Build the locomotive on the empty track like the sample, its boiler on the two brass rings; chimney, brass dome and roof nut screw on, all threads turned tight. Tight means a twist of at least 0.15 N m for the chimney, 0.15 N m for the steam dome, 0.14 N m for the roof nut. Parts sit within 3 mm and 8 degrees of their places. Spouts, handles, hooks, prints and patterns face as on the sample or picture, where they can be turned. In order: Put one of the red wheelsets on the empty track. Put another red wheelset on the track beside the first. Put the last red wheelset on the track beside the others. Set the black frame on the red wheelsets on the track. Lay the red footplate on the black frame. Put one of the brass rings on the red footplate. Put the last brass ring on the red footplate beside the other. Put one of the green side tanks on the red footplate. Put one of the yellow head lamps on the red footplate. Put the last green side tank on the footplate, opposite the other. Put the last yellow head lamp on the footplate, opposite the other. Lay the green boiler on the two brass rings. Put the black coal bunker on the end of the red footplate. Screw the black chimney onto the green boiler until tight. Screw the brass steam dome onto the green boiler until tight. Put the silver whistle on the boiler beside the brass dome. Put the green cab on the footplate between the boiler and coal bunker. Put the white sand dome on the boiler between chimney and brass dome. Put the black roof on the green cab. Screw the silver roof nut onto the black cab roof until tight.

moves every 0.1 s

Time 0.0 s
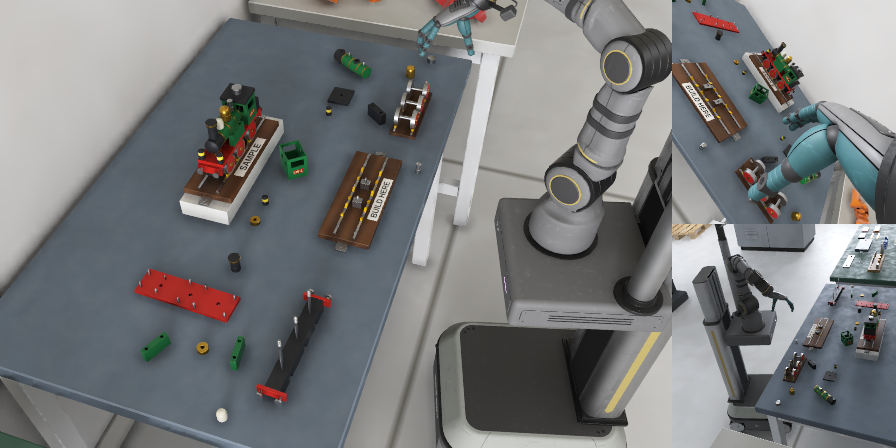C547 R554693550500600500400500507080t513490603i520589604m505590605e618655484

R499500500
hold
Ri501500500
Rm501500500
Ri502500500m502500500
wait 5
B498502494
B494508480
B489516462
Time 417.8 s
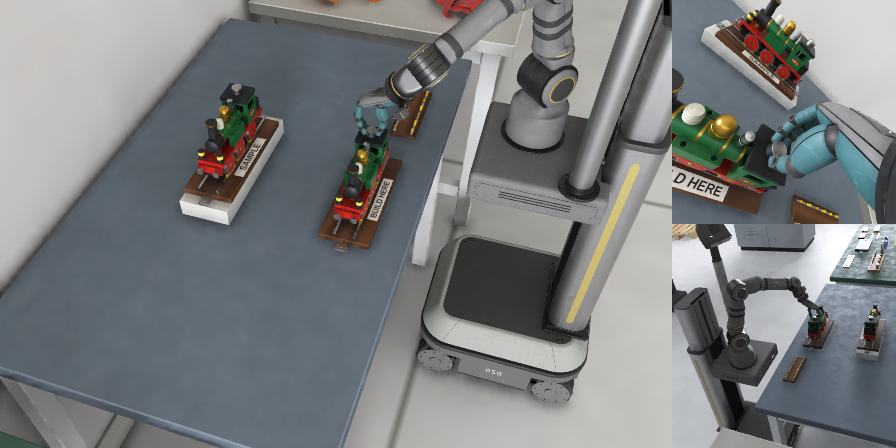C547 R516724526500600500415500553013t509526604i520550605m506553605e602657558

Rt508523491i498491496m498487494
R500500502500499500500t504511497i499496499m499494498
R500500502500498500500t498500500i500501500m501500500
R500499502500492500500t497499500m501501500
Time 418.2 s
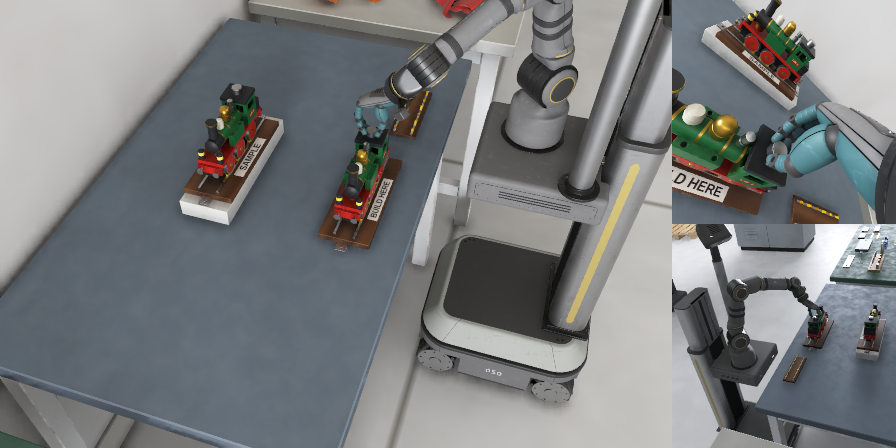C547 R516724526500600500415500553015t512525604i520551605m506554606e602657558

R500499502500484500500t497499500i500502500m501502500
R500499502500474500500t498498499i500502500m500502500
R500499502499466500500t499497499i500504500m500504500
R500499501499464500500t499496499i500504500
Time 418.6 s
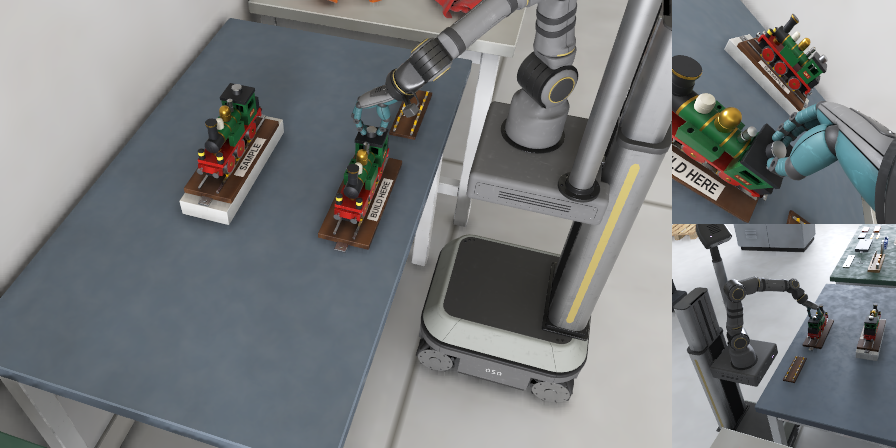C547 R516724526500600500405500532021t509522604i520554605m506557606e605656561

R500499501500466500500t501498500
R499499501500475501500t502499501
R499499501t503500501i500502501m499500500
hold
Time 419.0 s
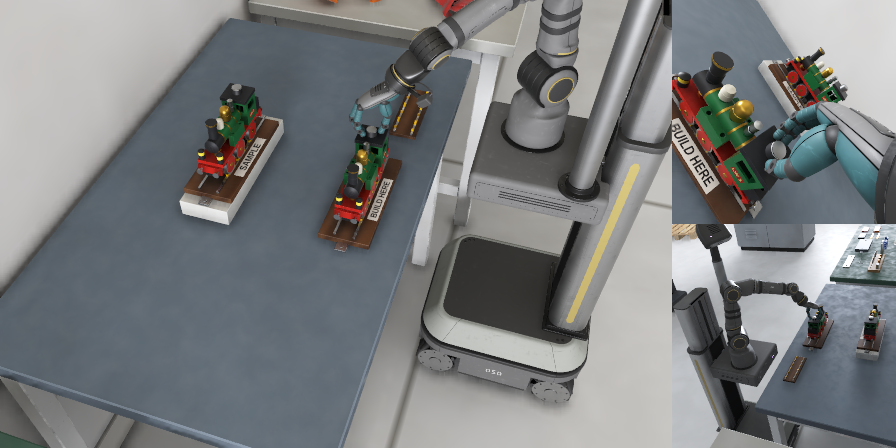C547 R516724526500600500400500502026t511519604i520557605m506559606e609655563

Rt502501500
hold
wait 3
R500500501500500499500
hold
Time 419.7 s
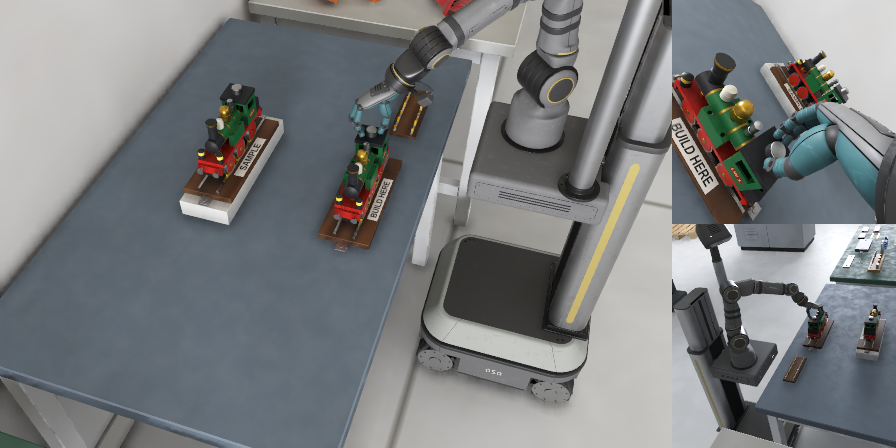C547 R516724526500600500400500501026t513520604i520558606m505559606e609655563

hold
R500500501
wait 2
R500500501500501500500t500504500i500495500m500495500
R501500501500502500500t500505500i500493500m500494500
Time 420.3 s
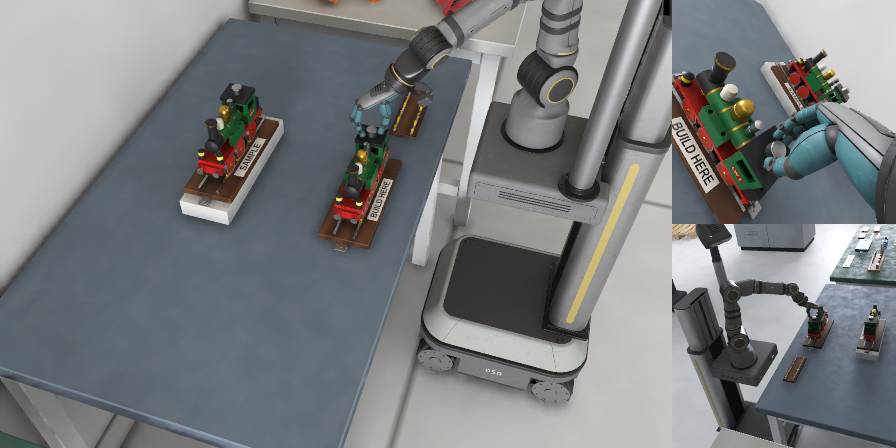C547 R516724526500600500400500501021t513522604i521556606m505556606e609655563

R501500501500503500500i500493500m500494500
R500499501500504500500t500499500i499495499m500494499
R500499501500504500500t501509498i499495498m500495498
R500500501500504500500t502519493i498491496m499491495
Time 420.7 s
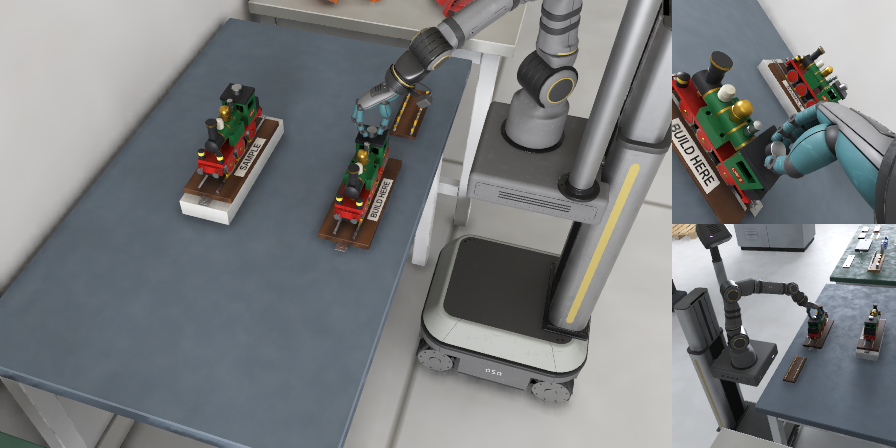C547 R516724526500600500400500504017t513523605i520552605m505553606e609655563

Rt503527489i498488495m499489494
R500499501499503500500
R500499501500504500500i497487495m500488494
R499499501500504500500m500487494
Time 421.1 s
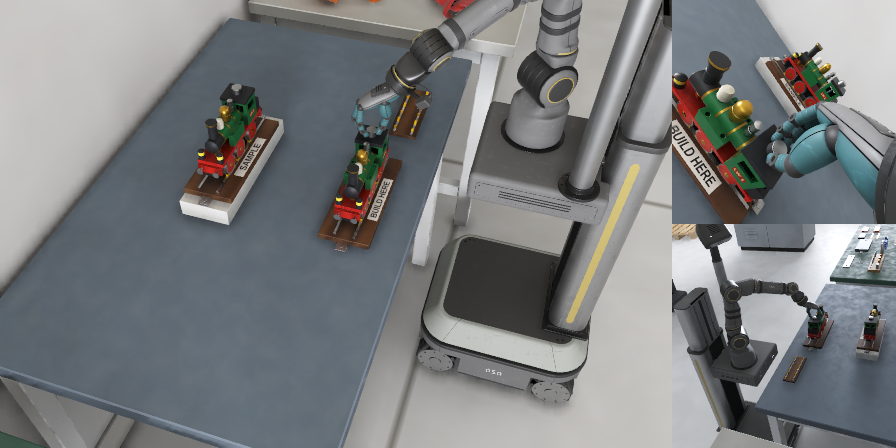C547 R516724526500600500400500509013t513526604i520551605m505553605e609655563

R499500501500504500500
R500500501500505500500
R500500501500511500500
R500500501500517500500
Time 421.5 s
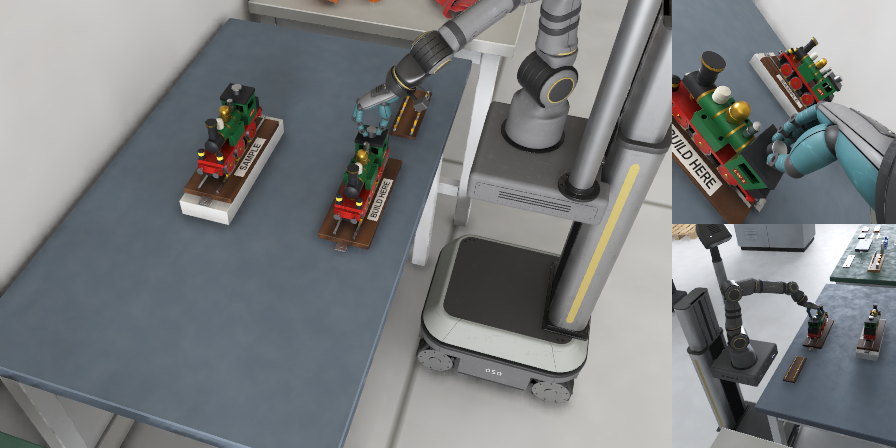C547 R516724526500600500401500516013t512526604i519551605m505553605e608655562

R500500502500523500500
R500500502500526500500
R500500502500527500500
R500500502500526500500
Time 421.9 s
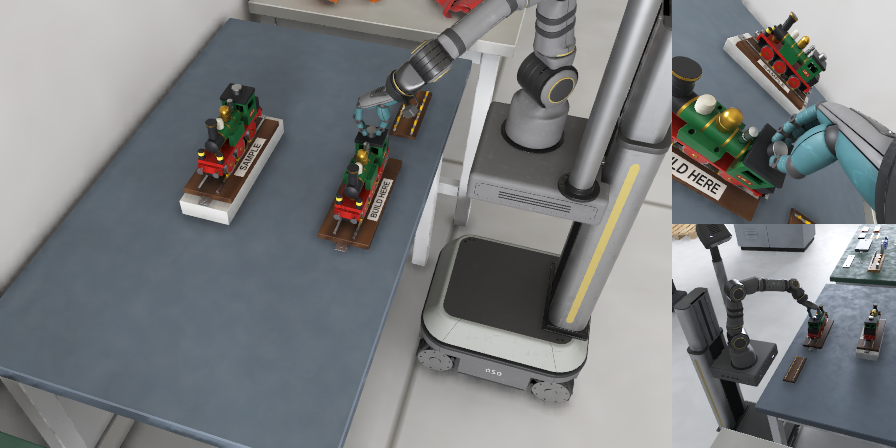C547 R516725526500600500409500542013t508527603i520550605m505553605e604656560

R500500503500519500500
Rt509523491i498489496
hold
Rt511524490
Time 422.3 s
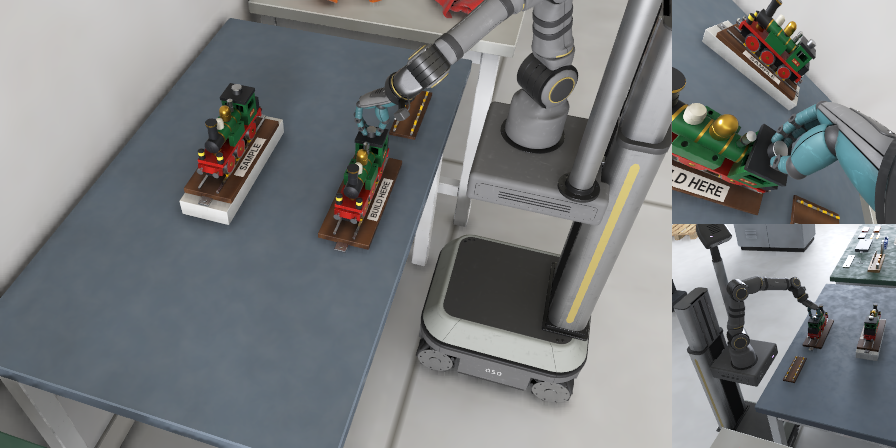C547 R516725526500600500415500553012t507526603i520550605m505553605e602657558

hold
hold
R500499502500499500500t506513496i499494498m500493497
R500499502500497500500t499500500i500499500m500499500
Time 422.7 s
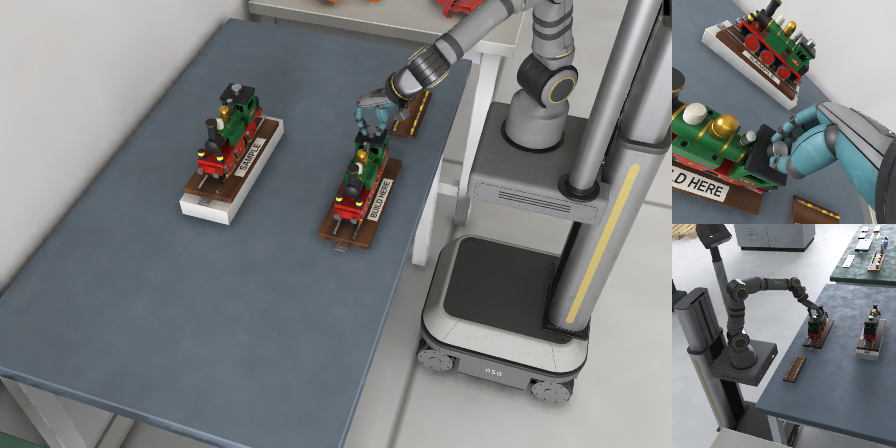C547 R516725526500600500415500553013t508526603i520550605m505553605e602657558

R500499502500490500500t500499500i500501500m500501500
R500499502500482500500t500499500i500502500m500502500
R500499502500471499500t500499500i499502500m500502500
R500499502500465500500t500498500i499503500m500503500
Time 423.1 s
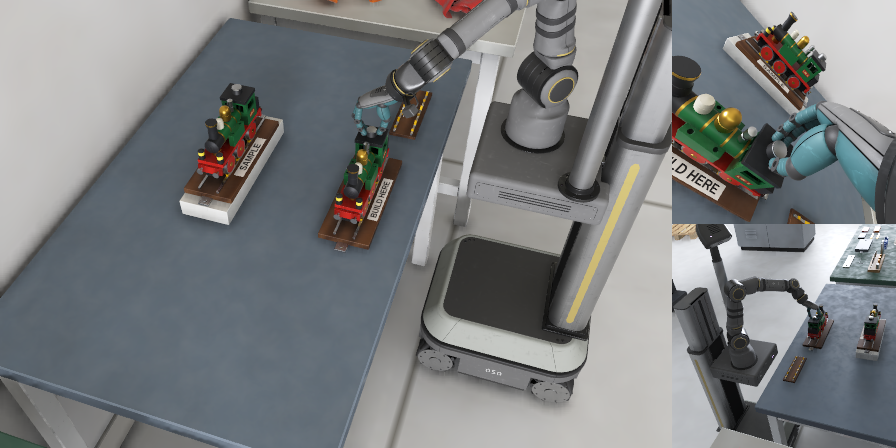C547 R516724526500600500406500534018t507523604i520553605m506556605e604656560

R500499501500464500500t500496500i500504500m500503500
R500498501499469501500
R499498501499479501500t502498500i500503500
Rt503500500
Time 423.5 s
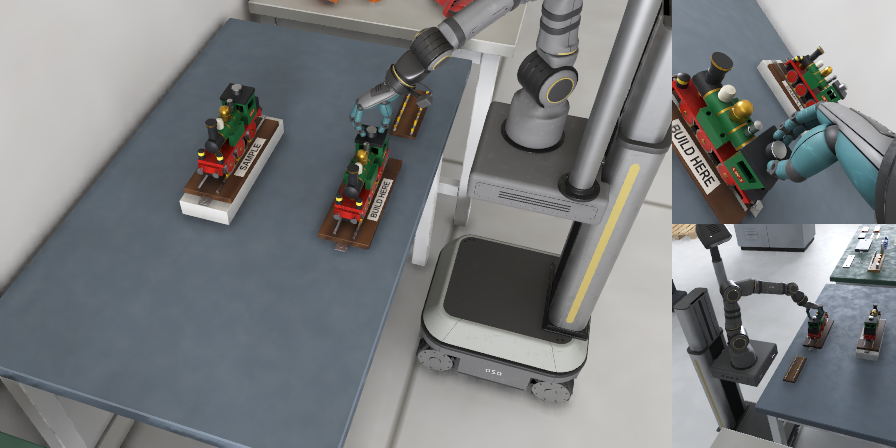C547 R516724526500600500400500505025t508520604i520557605m506558605e609655563

R499499501500495500500t504500501
Ri500501500
Rt502500501
hold
Rt501500500
R500500501500501500500t501506500i500496500m500495500
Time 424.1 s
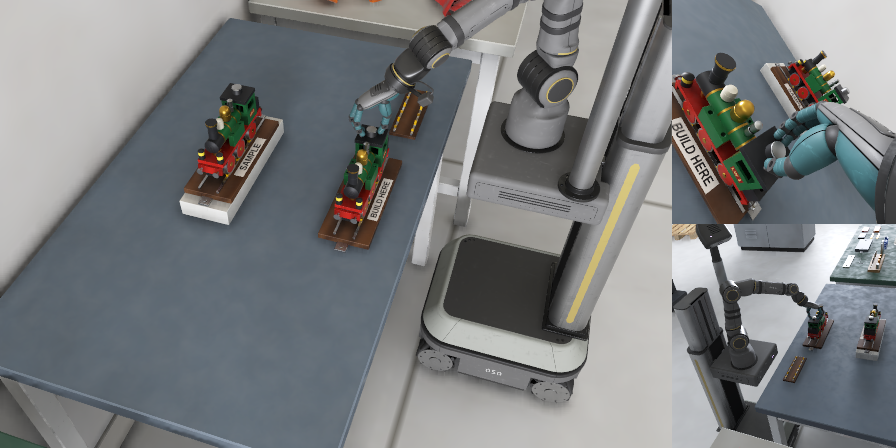C547 R516724526500600500400500500025t512520605i520558605m506559605e609655563

R500500501500502500500
R501500501500503500500t501506500i500495500m500494500
R500500501500503500500t500500499i500495500m500494500
R500500501500503500500i500495500m500499499
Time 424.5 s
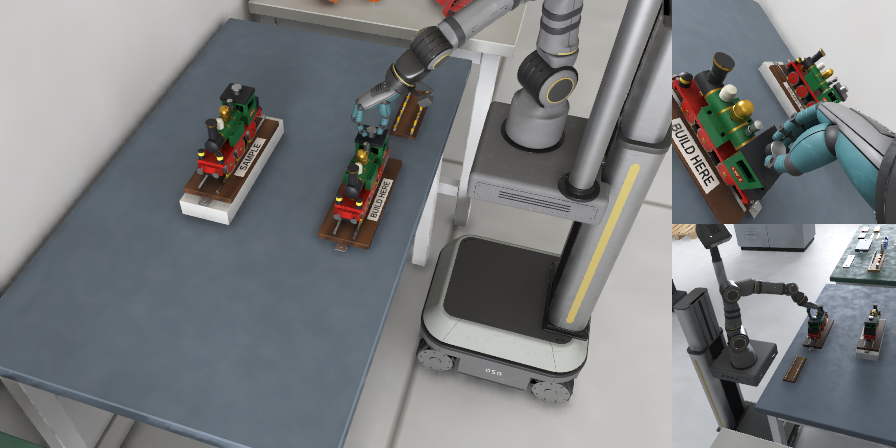C547 R516724526500600500400500503017t512523605i520553605m506554606e609655563

R500500501500504500500t501508498i500498499m500497498
R500500501500504500500t502520495i499495498m499493497
R500500501500504500500t503527491i498491496m499488495
R500500501500504500500t502520493i498492497m499490496
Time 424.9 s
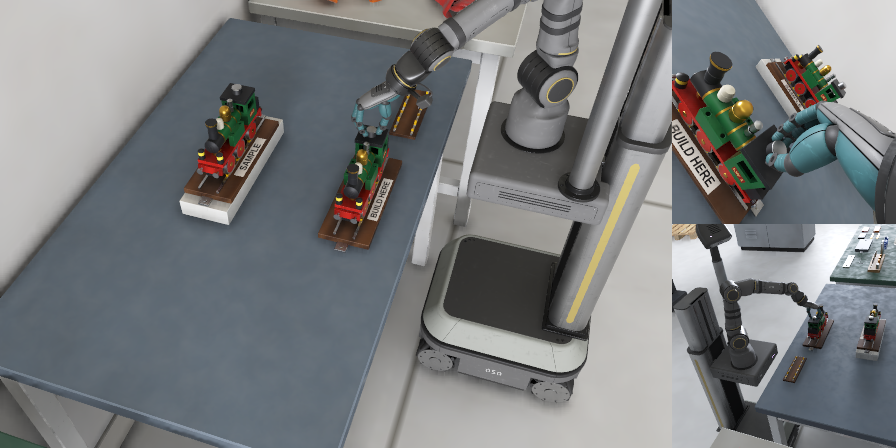C547 R516724526500600500400500507014t513526604i520552605m505554605e609655563

Rm500489495
R499500502500504500500t502520492
R499500502500504500500t502522491i499491497m499487494
R499500502500508500500t503525490i499490496m499486494
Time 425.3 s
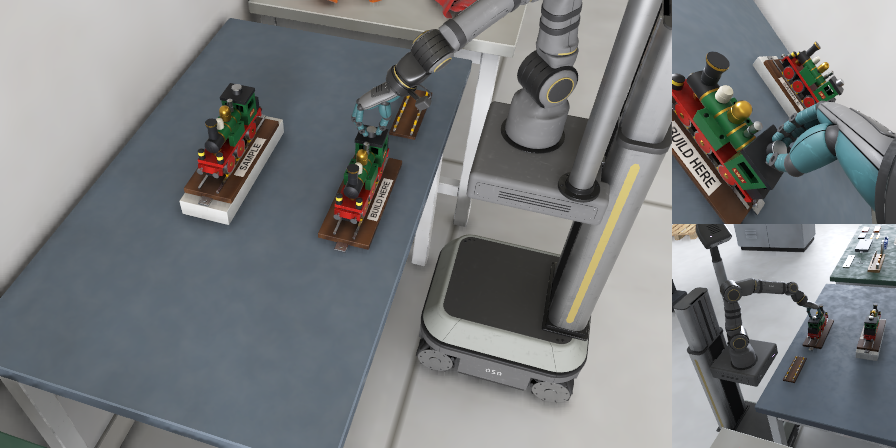C547 R516724526500600500401500511014t512526604i520552605m506554605e609655562

R499500502500514500500t503526489i498489496
R499500501499520500500
R499501501500525500500t503519493i498493498m499489495
R500500501500526500500t504521492i498492497m499488495
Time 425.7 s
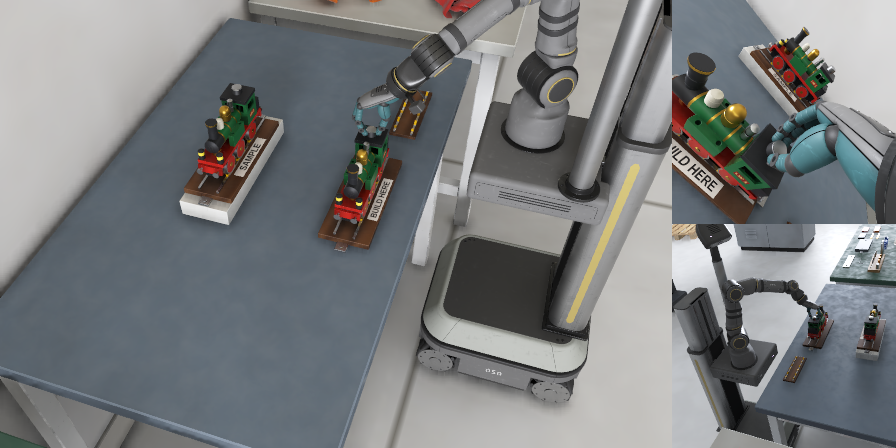C547 R516724526500600500404500528014t511526604i520552605m506553605e606656561

R500500502500527500500t505523491i498491497
R500500502500523500500t507525490i498490497m499486494
Rt508526489i498490496
hold
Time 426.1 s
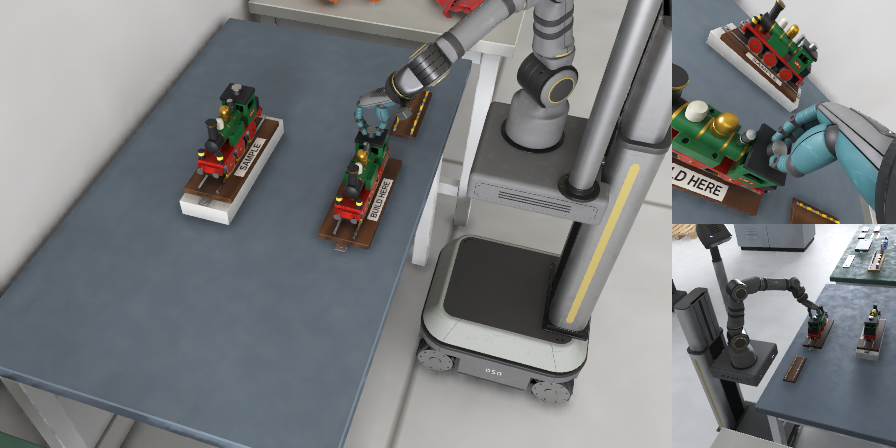C547 R516724526500600500414500552013t508527604i520551605m505553605e602656559

Ri498490496
hold
Rt511525489m500486493
R500500502500499500500t509520493i498493497m500489495
R500500502500494500500t503507498i499497499m500496498
